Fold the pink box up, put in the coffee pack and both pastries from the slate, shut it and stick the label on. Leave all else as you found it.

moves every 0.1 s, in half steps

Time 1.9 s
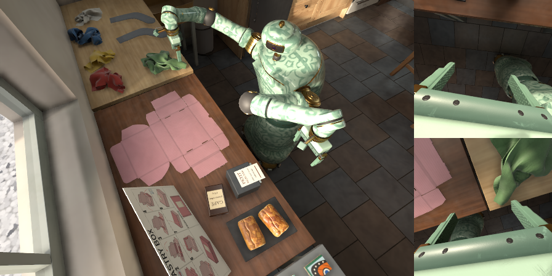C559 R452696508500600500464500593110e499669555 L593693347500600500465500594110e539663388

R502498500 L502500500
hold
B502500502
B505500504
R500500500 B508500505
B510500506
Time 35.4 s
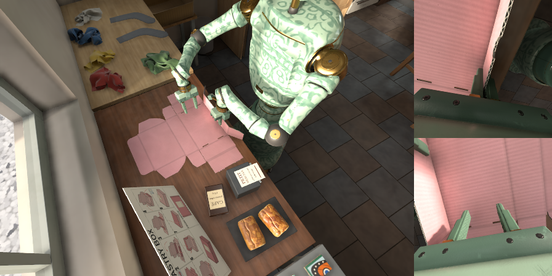C559 R473726433514596474414499449057e484676516 L512733411495600497587505549003e564681360

R547436563515502510500
R556452572517502510503 L500504500500500500500
R565470577517500510500
R569482579517500512503
R571490579519502512500
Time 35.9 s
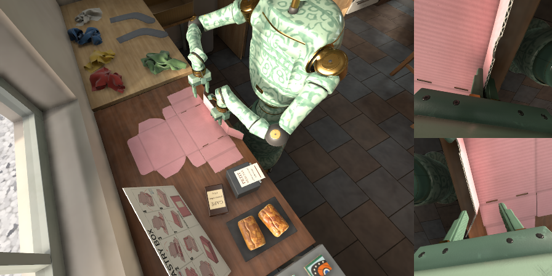C559 R489716451502599487413495450063e482667529 L512733411495600497587505549003e564681360

R571492579519502510503
R571492579515502508500
R569498577513500507503
R557524564508500503500
R539556544504500500503
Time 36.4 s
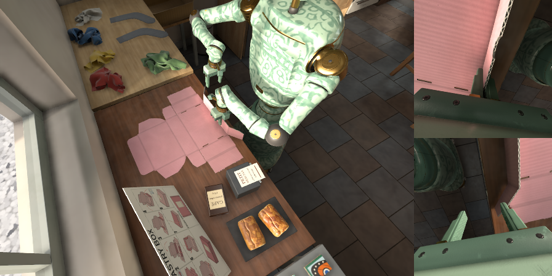C559 R505718470495600497413494451072e484663539 L512733411495600497587505549003e564681361

R519584524
R497590508
R458558505
R422518506
R412496489
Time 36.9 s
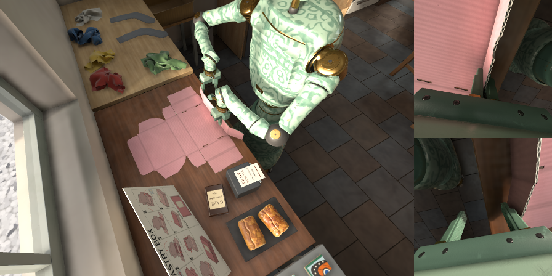C559 R495732472496600498413495451072e489669544 L511733411495600497587505549003e564681360

R424494464
R443494436
R463496422
R493496416
R521498419e489524421
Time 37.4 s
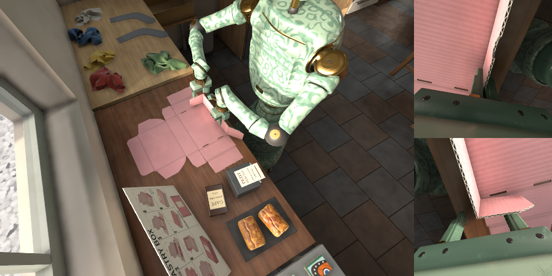C559 R486731454496600498413496451072e484671530 L511733411495600497587505549003e564681361

R543500435e497524432
R553502450 L502504500
R538502458
R518502462500500500460
R506504477500500500460
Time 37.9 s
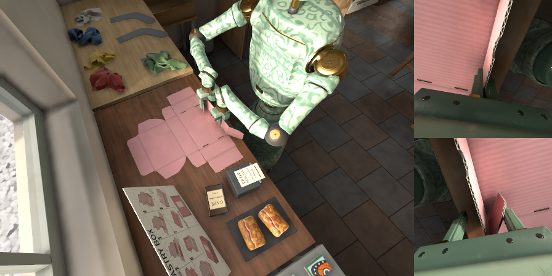C559 R495732442495600498413495451049e483675515 L511733411495600497587506549003e564681361

R505502493498500500465
hold
R500500502500500500500
hold
R500500500500500500470
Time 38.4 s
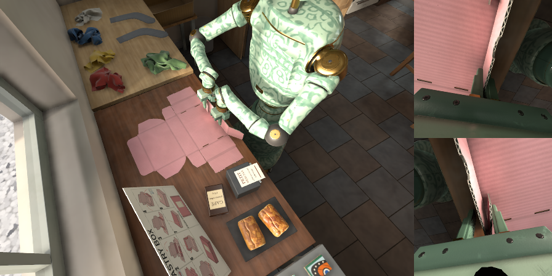C559 R495732442495600498413495451030e483675514 L511733411495600497587506549003e564681361

hold
hold
hold
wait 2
L500502498500498500521
L500492498500498500528
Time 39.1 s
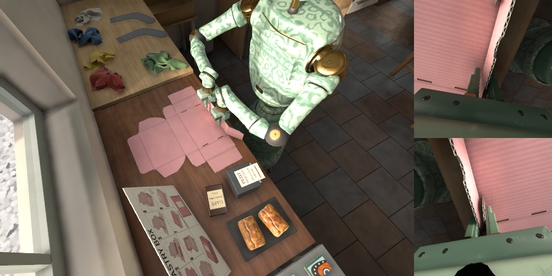C559 R495732442495600498413495452011e483675514 L512733411495600497587506548028e564681360

L506456495
L513418493500498500516
L527408487
L542420483500500500516
L568452478
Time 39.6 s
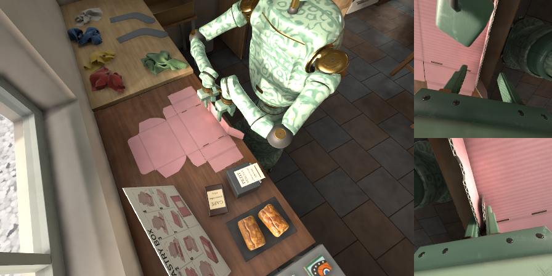C559 R495732442495600498413495451011e483675514 L518714408494600497587507549063e563670353

L592482476500500498509e551486452
L604498473e563498453
L602506473e570502456
L580530477e567520473
L557560484e567542491
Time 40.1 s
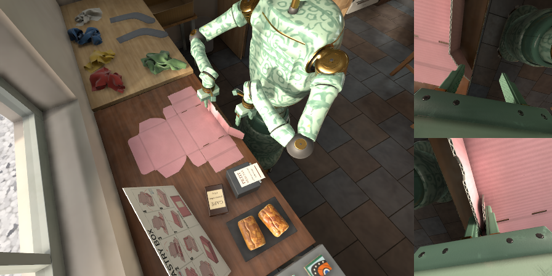C559 R495732442495600497413495451011e483675514 L541718402495600497587506549072e579670342

L529586491e557560508
L505590489e546556517
L484560462e540526502
L466518431e532492484
L446496429
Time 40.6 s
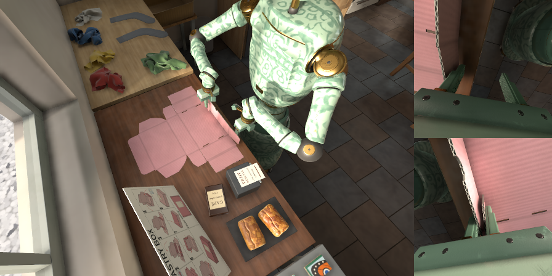C559 R495732442495600497413495452011e483675514 L539732391496600497587505549072e591678342

L428494451
L416494485
L415494511
L424494540
L442496561
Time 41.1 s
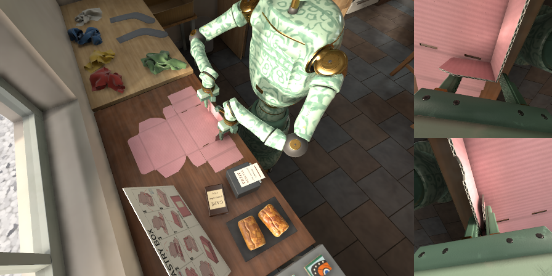C559 R495732442495600498413495452011e483675514 L520731391496600498587505549072e578677347

L468500572
L486500572
L486502556
L480502534500500502460e475510531
R502500500 L484502516500500500460
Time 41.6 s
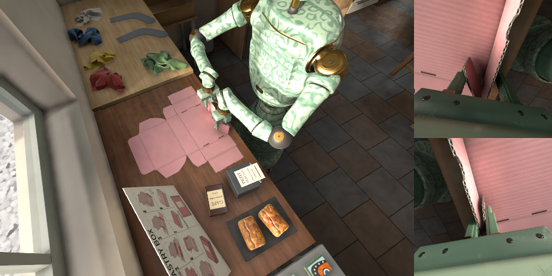C559 R495732442495600498413495451011e483675514 L512732406495600497587506549040e567679356

L497502506500500500474
hold
L504500502
hold
L502500500500500500470
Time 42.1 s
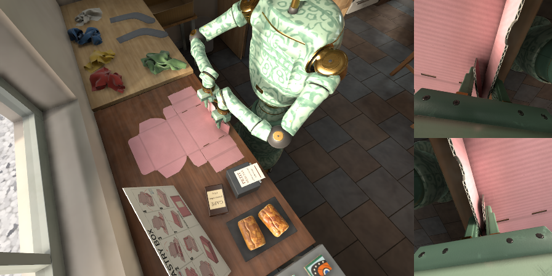C559 R495732442495600498413495451011e483675514 L513732407495600497587505549018e566679357

hold
hold
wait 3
R494500499505494491500 L494498499505498491500
R487500495508492485519 L488498497508496485519
R479500492507494487500 L481498492507496487500
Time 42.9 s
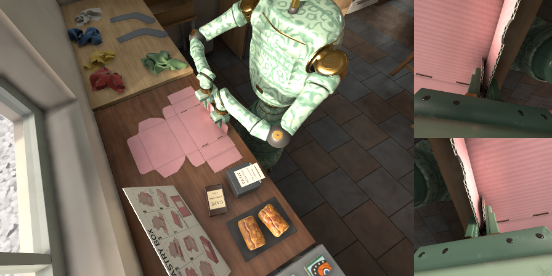C559 R494732442499600500413499451011e483674513 L512732407499600499587501550011e565679358

R475498489504496496540 L476496486504498496540
R466494480500498500540 L466494482502500500540
R459484474500500502535 L457486477500500500539
R472452485 L472454485
R494416499 L493416495
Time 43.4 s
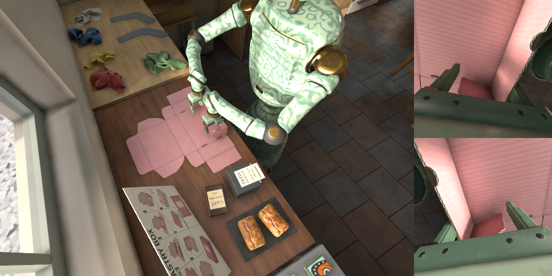C559 R485728437503600503414504449090e481671508 L503728402504600502586496551090e560675359

R497400508 L505402489
R483412510500504500500 L499412474500496500500
R455446513500520498500 L487446453500480500500e503464475
R437480513500538498495 L479480440500464500495e512486481
R435500513500552498500 L477500436502450498500
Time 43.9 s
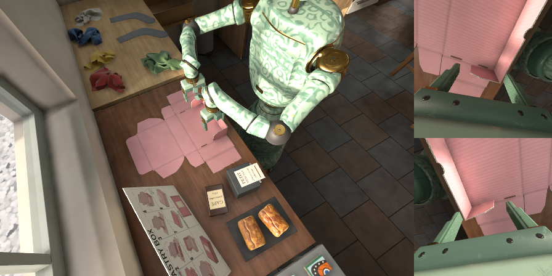C559 R479711439503600502410504457090e476659511 L502711395502600502581497558090e560663352

R437502513500560498489 L477502438502442500494
R439502513498564500500e499498510 L477504440502438500500
R439502511498564500494 L477504440500438500494
R439506509500562500500 L477506440500438500500
R439508509500562500494 L476510442502438500494
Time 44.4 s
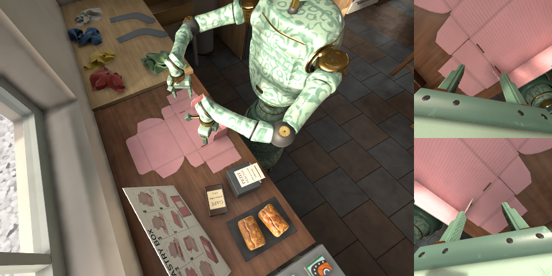C559 R461712442505600499402505517073e476657513 L495712378501600504535496594073e562661349

R442514506500562500500 L474516447502438500500
R442518504498562498494 L472520449500438500494
R444524500498562500500 L471524453500440500500
R447530496498562500500 L471530457502440502500
R451538493500562500500 L472536461502438502500
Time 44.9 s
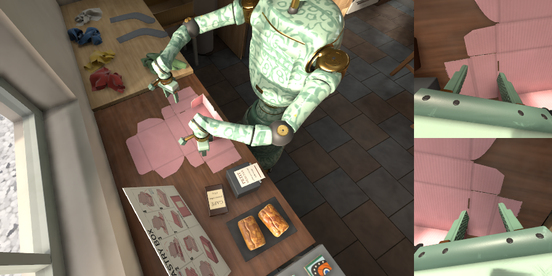C559 R446718443505600496426506567061e476658509 L488718364499600506479494598061e560661351

R455542495500558500500 L472544465500442500500
R461554496498540500500 L475556471500462500500
R469564495498522500500 L480566478500482502500
R481562496 L489562487498494502500
R494550497 L496550496
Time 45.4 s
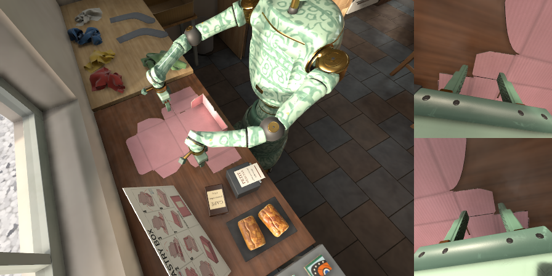C559 R436733441505600494451507587061e479663500 L482732357497600506450493587061e555666358

R500528500 L500526502
L500508502
R500500500500500502500
hold
hold
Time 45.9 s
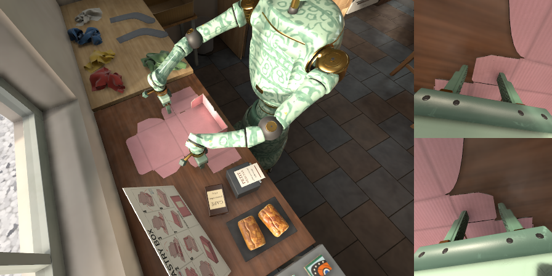C559 R436736441504600494451507587061e480665499 L482736357496600506451493587061e555667360

hold
L502498502
L504496502
hold
hold
hold
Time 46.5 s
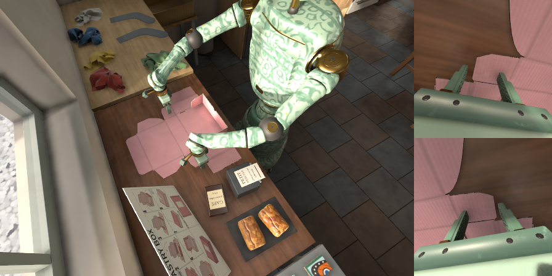C559 R436736441503600494451507587061e479665499 L482735357496600506451493587061e555667359

L498500502
R498504502 L494504503500502500500
R496508502500502500500 L492506501
R498510502 L494506501500502500500
R500508498 L496506502
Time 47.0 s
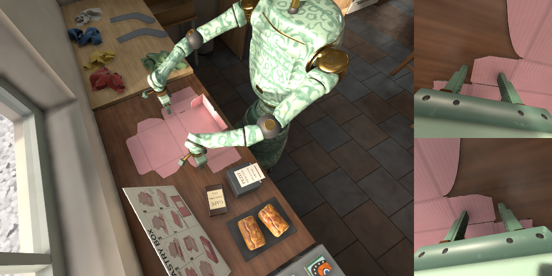C559 R436738442503600494452506587061e480666498 L481736357497600506452494587061e553667362

R503508494 L494506505
R505508489 L493506511
R508506485498500500497 L490506515502502502497
R512506479 L488504519
L490504517
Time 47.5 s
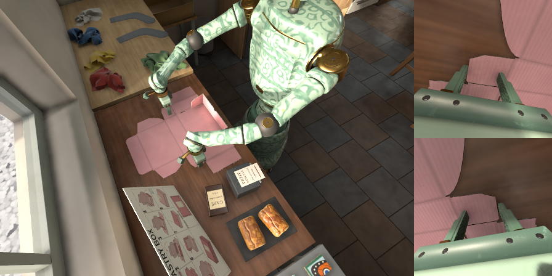C559 R437738440502600496452504587061e480666497 L480736359497600505452495588061e552667364

hold
hold
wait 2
R507496487489500495500 L495496509509500505500
R508488485483498492500 L493488509515500508500
R508476485479498490500 L493478511517500512500
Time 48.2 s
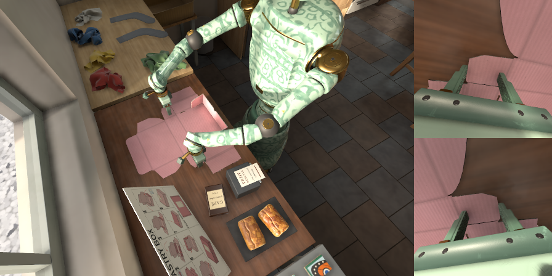C559 R437737439504600492452509587062e480666498 L479736359495600508452491587061e553667362

R509466487477500490500 L496468515518500514500
R512458483477500492508 L494456519520500514508
R516452476477498492500 L489450525520502514500
R522446463481498496500 L482446536511502513500
R529446451488498501500 L475446551505500511500
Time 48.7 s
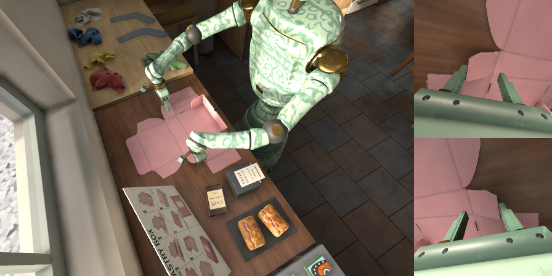C559 R438727438509597478453523585063e478664506 L479726361487597519454477586063e558665355

R537458438490500503500 L467458564503500510500
R542474427490500503500 L462474573503500510500
R546496423 L458496579
R544518425 L460518577
R539542431 L463542570
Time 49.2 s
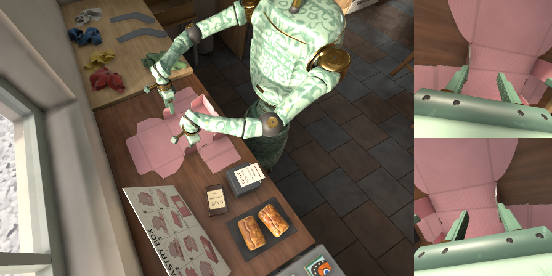C559 R447715421504597474451524584059e478660499 L469714378481597517455476586058e551661361

R532562444 L470562558
R524576459498500496500 L478576541
R520550464 L482550536502500504500
R518540480 L494540523
R509532489 L495532513
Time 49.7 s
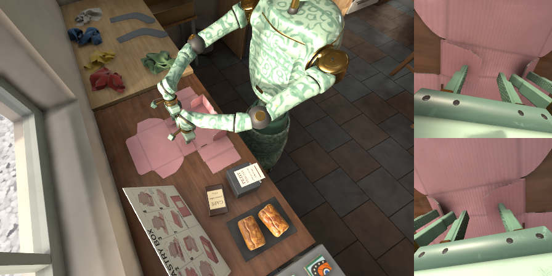C559 R453730410506596473451526583060e483667489 L464729389481596519455474586060e546667373

R502520496 L496522504
R498502502 L500502500
R492462519502500504500 L510462483496500498500
R482432534506500503500 L522432461494500499500e518474444
R471448543512500501500 L542446439500500500500
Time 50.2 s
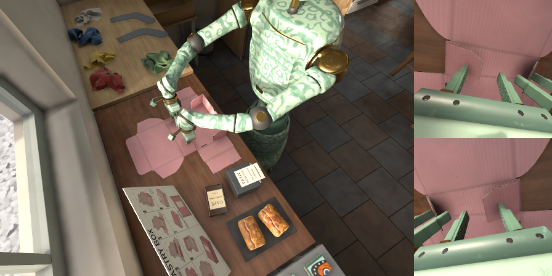C559 R451725413504597475451524584060e481665492 L465724385481597516455477586060e548665369

R463484548518500498500 L561478431506500501500
R461506549520502496500 L582500463510500503500
R459506547520502498500 L590498512511500505495
R460504541521500504500 L577500562511500505500
R467500530521500510484 L552502593512500503460
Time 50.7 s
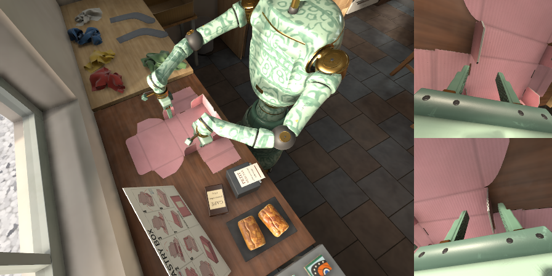C559 R442724424506599489452512587060e480660488 L482721380477595522456470584055e566670350

R478500517515500508500 L526506610512500503460
L508510612512502503474
L499522605510502503500
R500498502 L495536587510500503500
L496544555508500503500
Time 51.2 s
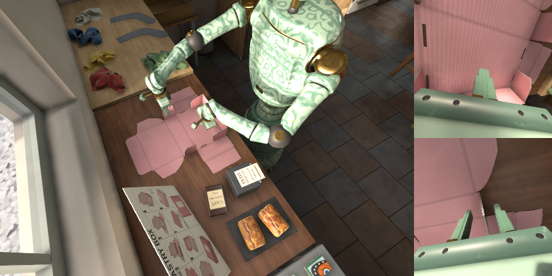C559 R438725427501600498451503587044e481659486 L486726409474591532457460581000e564677357

L497548526506500503500
L497540510
L498530502
L500522502
L502520500
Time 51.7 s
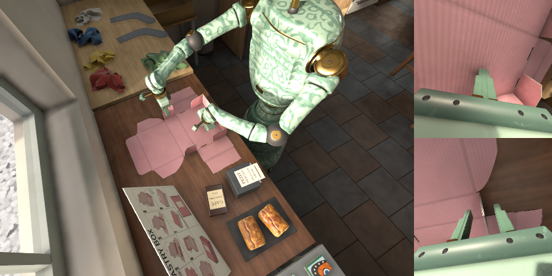C559 R438725427501600498451503587044e481659486 L485736412473590534458457580000e565682362

L502516500
hold
hold
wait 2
R500502498
hold
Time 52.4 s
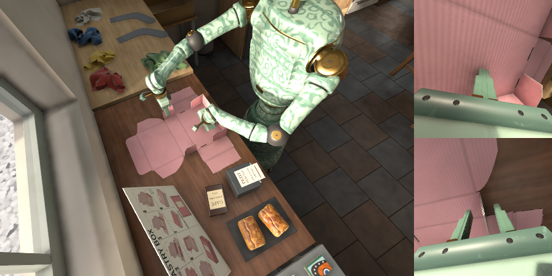C559 R438725427501600498451503587044e481659485 L485736412472590535458456580000e565683362

hold
hold
R496500498502500502500
R494500497504502504495
hold
R498500498502500502495
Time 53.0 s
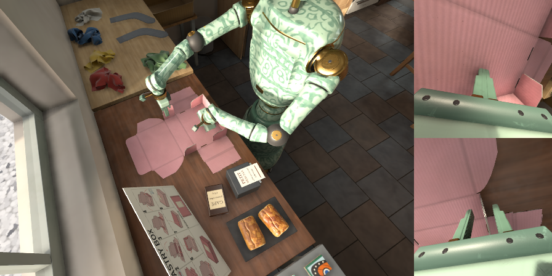C559 R438725427500600500452500588039e482659483 L485736412472590535458456580000e565683362

R498500500502500500495
R498500498500500500495
R500498498500500500495
R500500500500500500495
R500500500500500500495
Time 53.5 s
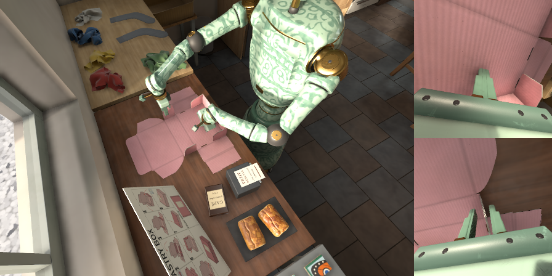C559 R438725426500600500452499588026e482659483 L485736412472590535458456580000e565683362

R500500500500500500495
R500500500500500500495
R498500500500500500495
R498500500500500500495
R500500500500500500495
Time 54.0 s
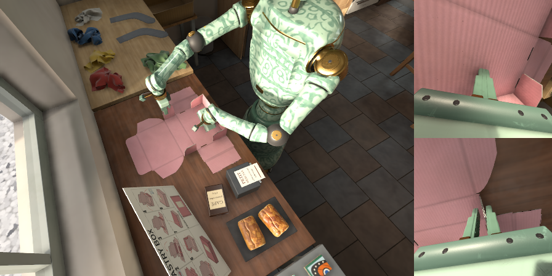C559 R437725427500600500452499588014e482659483 L485736412472590535458456580000e565683362

R500500500500500500495
R500500500500500500497
R500500500500500500497
hold
R498500502500500500497
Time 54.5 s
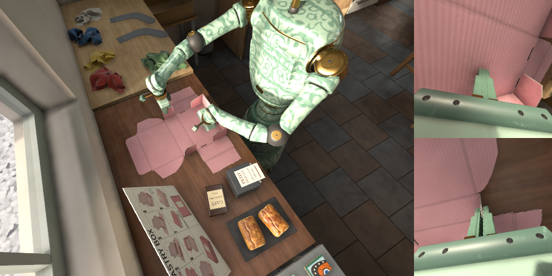C559 R438725426499600500452500588004e482659483 L485736412472590535458456579000e565683362

hold
R496500502
R498500502502500500504
R504494504500500504500
R515488508499500506500e482496542
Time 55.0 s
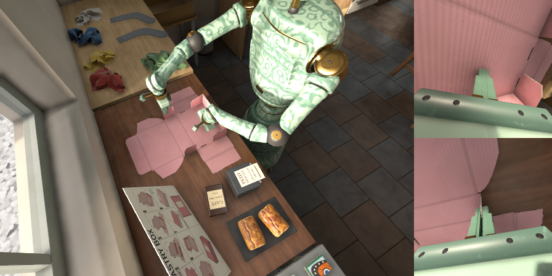C559 R438724426499600499452500588002e481659485 L485736412472590535458456579000e565683362

R526484515497500508500
R536482520495500509500
R545484523495498509500
R553490526493498509500
R557500528493498511504
